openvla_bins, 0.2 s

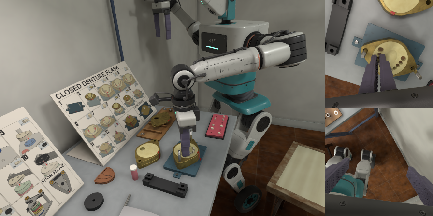R 4 -404 1122, 9 88 46, -41 -39 83, 128. L 77 144 668, 9 88 46, -8 -46 89, 6. Base. Camera 497, -9 -88 -46

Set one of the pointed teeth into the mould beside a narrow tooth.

128 128 128 128 128 128 255 128 128 128 128 128 128 41 128 128 128
